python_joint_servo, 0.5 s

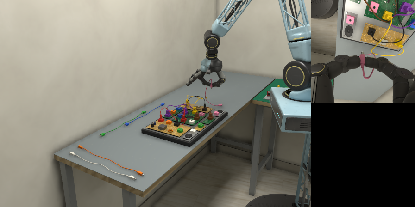R joints 45 15 23 132 -34 35 17, 468 -250 186, -2 -24 -97, 98 -19 2, 4, tips 0 -16 158, 30 126 155, 0 11 159, -30 126 155. Torso joints 497. Base. Camera 443 1474 739, 18 -92 -36, -98 -19 -3
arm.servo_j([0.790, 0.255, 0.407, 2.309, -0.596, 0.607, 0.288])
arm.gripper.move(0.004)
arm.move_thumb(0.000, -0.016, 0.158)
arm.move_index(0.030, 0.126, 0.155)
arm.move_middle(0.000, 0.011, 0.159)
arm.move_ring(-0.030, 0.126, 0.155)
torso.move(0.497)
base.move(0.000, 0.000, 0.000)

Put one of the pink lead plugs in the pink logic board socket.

arm.servo_j([0.580, 0.432, 0.461, 2.327, -1.099, 0.716, 0.983])
arm.gripper.move(0.000)
arm.move_thumb(0.000, 0.006, 0.142)
arm.move_index(0.030, 0.126, 0.156)
arm.move_middle(0.000, -0.022, 0.133)
